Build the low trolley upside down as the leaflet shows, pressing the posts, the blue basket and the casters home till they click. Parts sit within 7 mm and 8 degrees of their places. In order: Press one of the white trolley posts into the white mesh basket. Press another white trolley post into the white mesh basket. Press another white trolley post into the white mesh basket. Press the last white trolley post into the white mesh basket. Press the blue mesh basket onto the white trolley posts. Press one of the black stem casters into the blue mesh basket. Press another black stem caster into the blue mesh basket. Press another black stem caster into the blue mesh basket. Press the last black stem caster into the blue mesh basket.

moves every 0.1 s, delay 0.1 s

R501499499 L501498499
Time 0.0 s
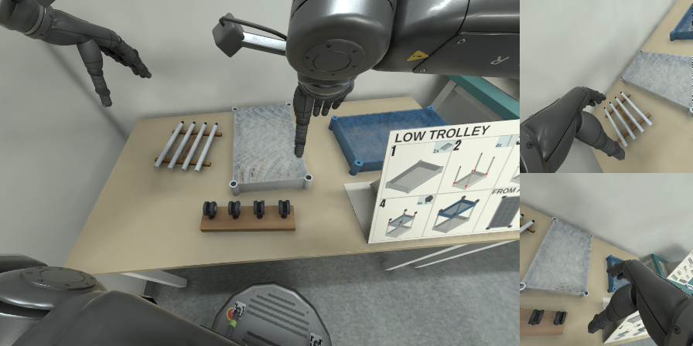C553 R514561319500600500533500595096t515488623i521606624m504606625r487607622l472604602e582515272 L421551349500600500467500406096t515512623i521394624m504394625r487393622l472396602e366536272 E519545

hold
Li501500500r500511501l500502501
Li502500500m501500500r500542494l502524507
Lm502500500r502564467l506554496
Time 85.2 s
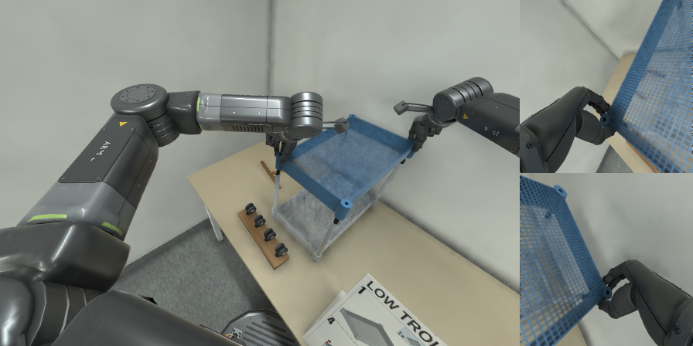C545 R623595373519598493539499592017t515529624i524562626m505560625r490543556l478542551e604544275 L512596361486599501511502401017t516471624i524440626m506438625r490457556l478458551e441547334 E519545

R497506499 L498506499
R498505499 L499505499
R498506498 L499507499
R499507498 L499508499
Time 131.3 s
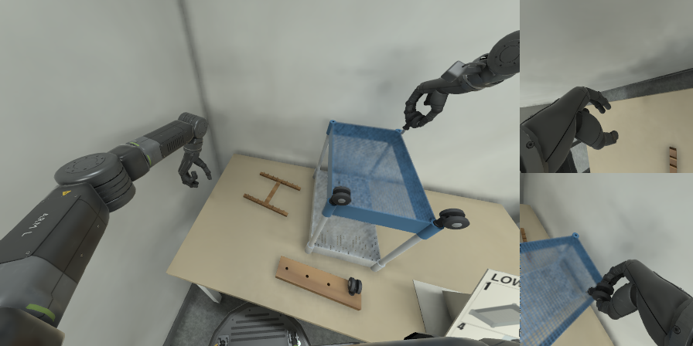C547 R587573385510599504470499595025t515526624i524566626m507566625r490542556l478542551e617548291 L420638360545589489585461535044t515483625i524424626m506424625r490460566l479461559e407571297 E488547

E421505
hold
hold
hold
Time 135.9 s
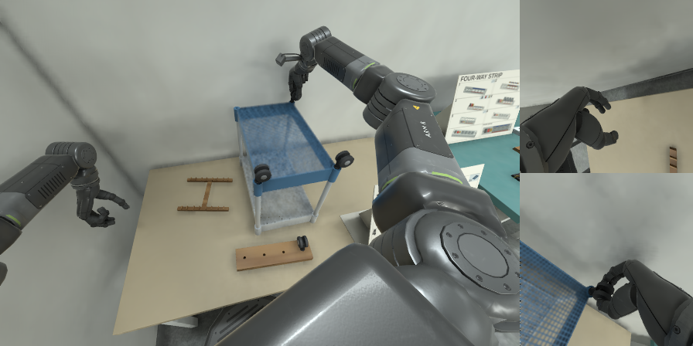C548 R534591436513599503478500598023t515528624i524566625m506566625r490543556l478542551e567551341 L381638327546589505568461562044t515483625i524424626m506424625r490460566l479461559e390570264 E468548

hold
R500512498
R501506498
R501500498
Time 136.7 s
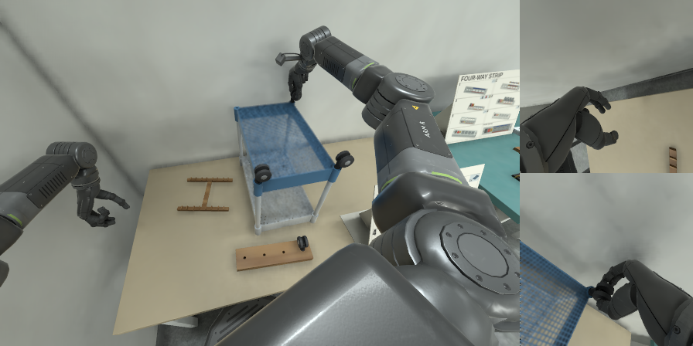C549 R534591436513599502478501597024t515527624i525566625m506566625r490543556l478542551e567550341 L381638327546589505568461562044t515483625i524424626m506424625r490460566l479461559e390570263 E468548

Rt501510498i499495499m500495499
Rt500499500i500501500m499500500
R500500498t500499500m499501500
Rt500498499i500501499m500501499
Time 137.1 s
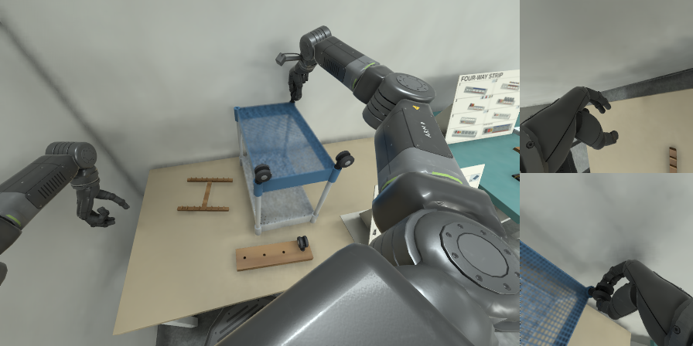C549 R534591436513599502478501597027t515525624i524568626m505568626r490543556l478542551e567550341 L381638327546589505568461562044t515483625i524424626m506424625r490460566l479461559e390570263 E468548

Rt500498500i500502500m500502500
Rt500494500i500505500m500505500r500499501l500499501
R499496498t500492500i500509500m500510500r500500503l500500503
R497482498t500494500i499506500m501507500r500499504l500499503
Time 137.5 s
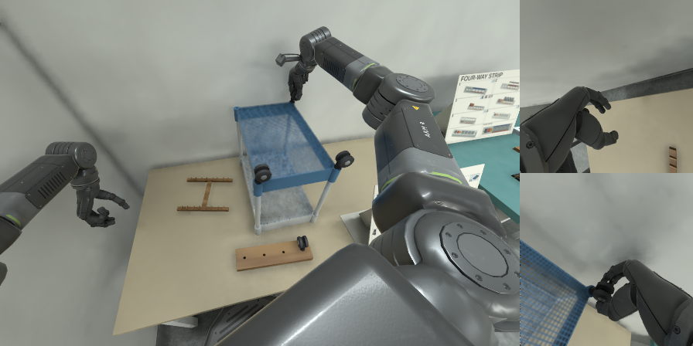C549 R534591436514599501478502598038t515520624i525573626m505573625r490542557l478541552e567551341 L381638327546589505568461562044t515483625i524424626m506424625r490460566l479461559e390570263 E468548

R495468494500499501500m501503500r500499503l501498506
R492461479500492503500r500497504
R492465462499484506500r500498504l500500503
R492474446497477508500l500500502
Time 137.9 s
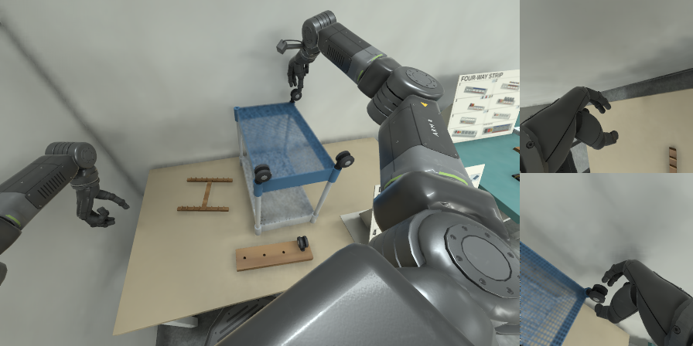C549 R532579429510599502468501595044t515517624i524576626m506576625r490540562l478539558e573547338 L381638327546589505568461562044t515483625i524424626m506424625r490460566l479461559e390570263 E468548

R492482436496473510500t500501500r500500502e547503476
R491487431496471510500r500500502
R491489431496470511500l501500501
R492494429497470511500
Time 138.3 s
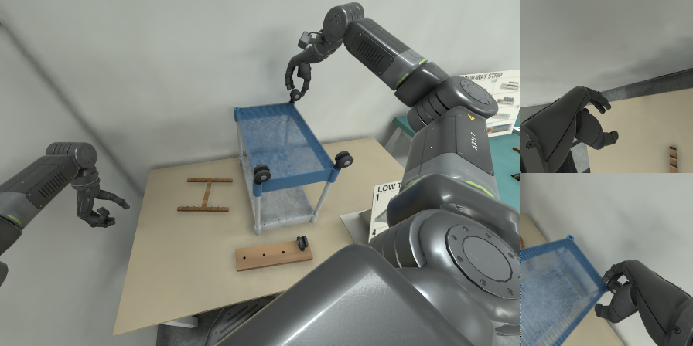C549 R527574405497600500436498577043t515518624i524576626m506576625r490540565l478539559e590550328 L381638327546589505568461562044t515483625i524424626m506424625r490460566l479461559e390571263 E468548

R496499428497471510500r500501501
R500504426498472510500
R503507426499474510500
R506511427501475509500
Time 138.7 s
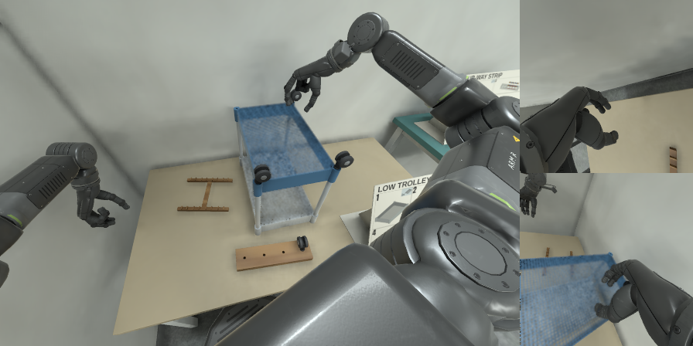C549 R526575377485599495413489549043t515518624i524576626m506576625r490540566l479539560e604552314 L381638327546589505568461562044t515483625i524424626m506424625r490460566l479461559e390571263 E468548

R508515427501476509500
R509518428502477509500e529501452
R510519428502478509500e525503450
R510519429502478508500e522506450
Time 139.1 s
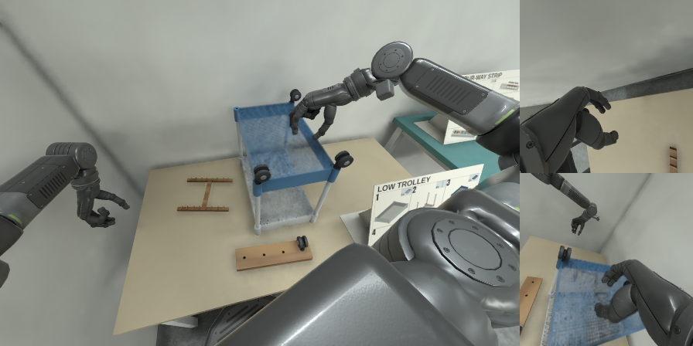C549 R529581353477597493405480524043t515518624i524576626m506576625r490540566l479539560e613552301 L381638327546589505568461562044t515483625i524424626m506424625r490460566l479461559e390571264 E468548

R511521430502479508500
R511526433503480507500
R510532437503481505500
R507545447504485501500
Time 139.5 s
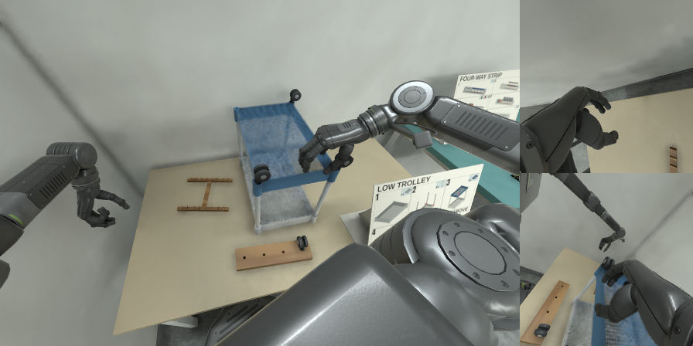C548 R533590328471595490405470496043t515518624i524576626m506576625r490540566l479539560e620554281 L381638327546589505568461562044t515483625i524424626m506424625r490460566l479461559e390571264 E468548

R505556459505489497500
R502565474506494494500e501496493
R501569485507498491500e498497508
R499570494507501490500e497495522
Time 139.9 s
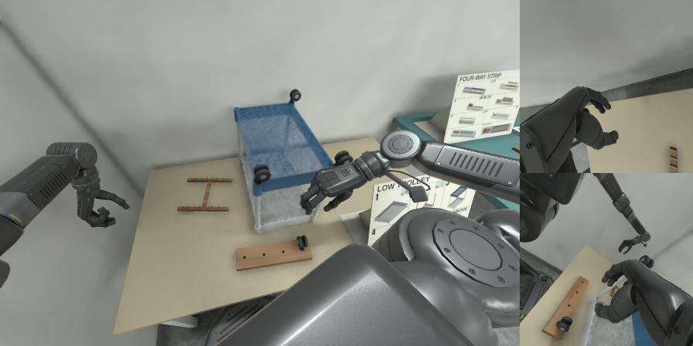C548 R535612314476597493405475482043t515518624i524576626m506576625r490540566l479539560e622554272 L381638327546589505568461562044t515483625i524424626m506424625r490460566l479461559e390571264 E468548

R498570499508502489500e495497533
R498568501508503488500
R498565502508504489500
R498551502506504491500
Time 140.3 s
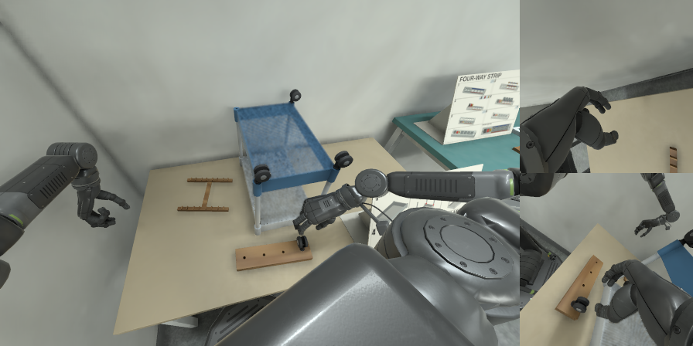C548 R535643314493600505402494484043t515518624i524576626m506576625r490540566l479539560e618553289 L381638327546589505568461562044t515483625i524424626m506424625r490460566l479461559e390571264 E468548

R498535501504502494500
R498518500503501497500
R499509499
hold
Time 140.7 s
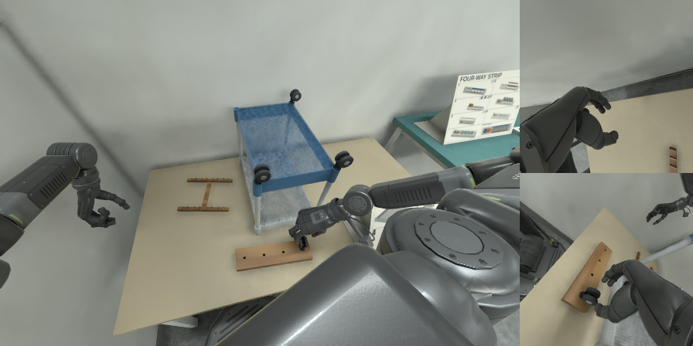C549 R535654314498600509401499486043t515518624i524576626m506576625r490540566l479539560e614554298 L381638327546589505568461562044t515483625i524424626m506424625r490460566l479461559e390571264 E468548

hold
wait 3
R499499500
R499500501
hold
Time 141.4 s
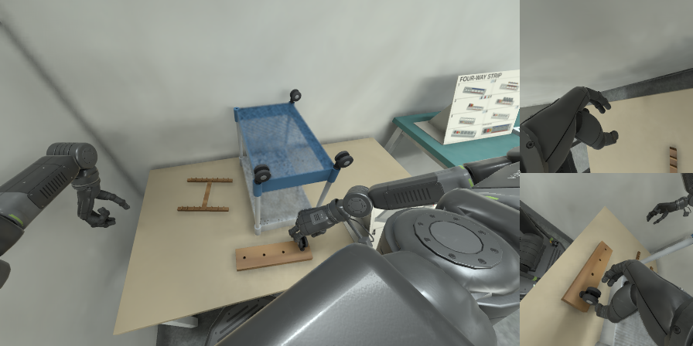C548 R535654314498600509401499486043t515518624i524576626m506576625r490540566l479539560e614554299 L381638327546589505568461562044t515483625i524424626m506424625r490460566l479461559e390571264 E468548

hold
hold
R500512498500501499500t500502500i500497500m500497500
R499525498t500503500i500498500m500498500
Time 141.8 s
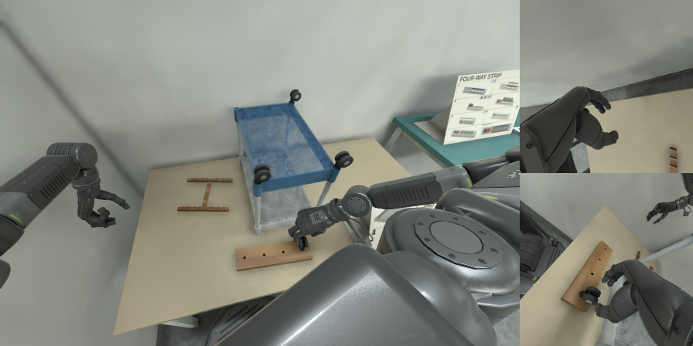C548 R535654315498600509401499486043t515518624i524576626m506576625r490540566l479539560e613555300 L381638327546589505568461562044t515483625i524424626m506424625r490460566l479461559e390571264 E468548

R499530498t500509499i500495499m500496499r500500498l500500498
R499524499t500500501i500499500m500499500r500499500l500499500
R500514499t500505499i500496499m500496499r500500499l500500499
R500507499t500497500i500501500m500500501r500500501l500500501
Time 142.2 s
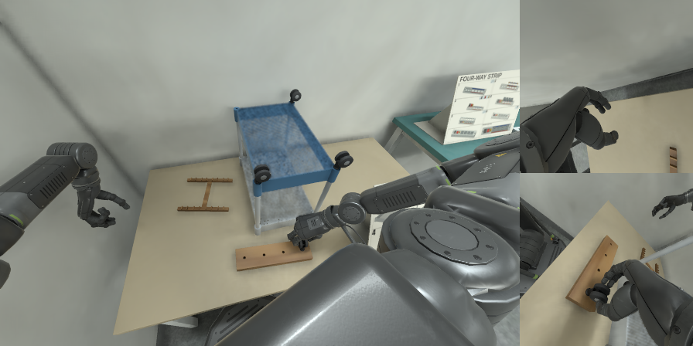C549 R535665314499600508401500487035t515522624i524572625m506573625r490540565l479539559e608558308 L381638327546589505568461562044t515483625i524424626m506424625r490460566l479461559e390571264 E468548

Rt500499500i500501500
hold
Rm500501500
hold
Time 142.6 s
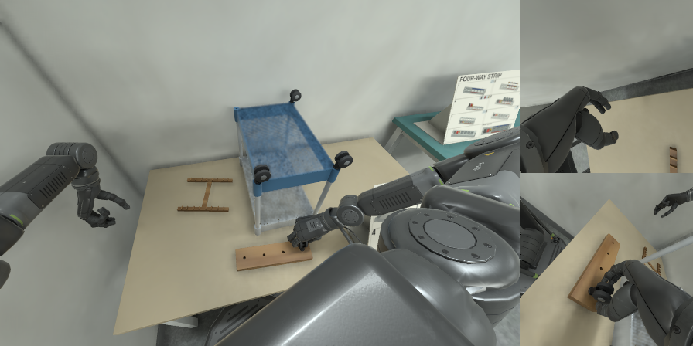C548 R535666314499600509401500487037t515521624i524573625m506573626r490540566l478539560e608559309 L381638327546589505568461562044t515483625i524424626m506424625r490460566l479461559e390571264 E468548

hold
Rt500505500i500496500m500494499
hold
Ri500496500m500495500
Rt500504500i500496500m500496500
Rt500499500i500496500m500501500
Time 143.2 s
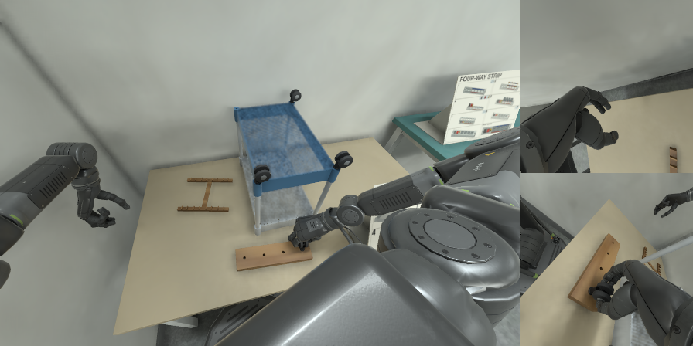C548 R535666314499600509401500487028t515525624i524569625m506568625r490540566l478539560e608559309 L381638327546589505568461562044t515483625i524424626m506424625r490460566l479461559e390571264 E468548

Ri500498500
Rt500506499m500497499
Rt501515497i499496499m500493498r500500497l501500497
Rt502519495i499493498m500491497
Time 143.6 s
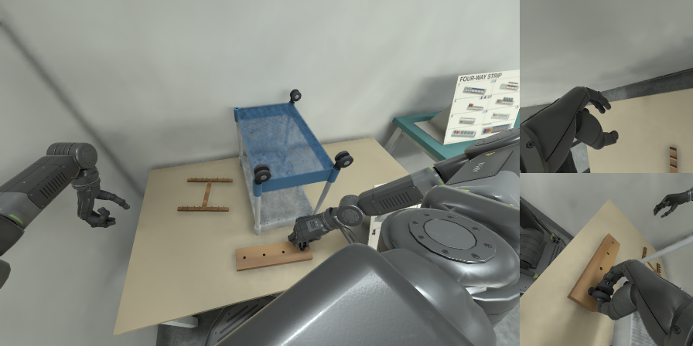C548 R535666314499600509401500487026t515526624i524568625m506567625r490540565l478539559e608559309 L381638327546589505568461562044t515483625i524424626m506424625r490460566l479461559e390571264 E468548

Rr500500497
R499499499i499491497m499490497r500500497l501501498
R499497499i499491498l501501498
R499485499t501516496r500500497l500500498
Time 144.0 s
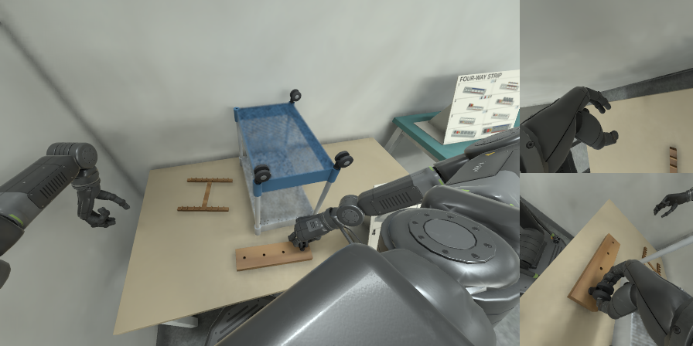C548 R535666314499600509401500487025t515527624i523567625m506567625r490540562l479540556e608559309 L381638327546589505568461562044t515483625i524424626m506424625r490460566l479461559e390571264 E468548

R499471499m500491497r500500497l500500498
R499461498
R501457498t501517495i499492498r500501497l500501498
R506449498497501501500
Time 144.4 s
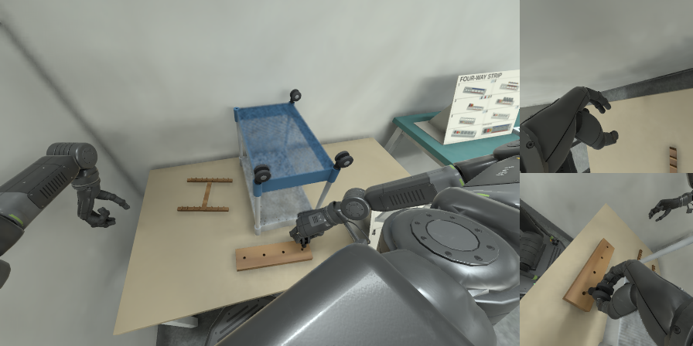C548 R535653314499600509401500487025t515527624i523567625m506566625r490540558l479540553e614554299 L381638327546589505568461562044t515483625i524424626m506424625r490460566l479461559e390571264 E468548

R512440498493501502500
R518433496489502504500r500501499l500501498
R521428496487502505500
R523426496486502505500
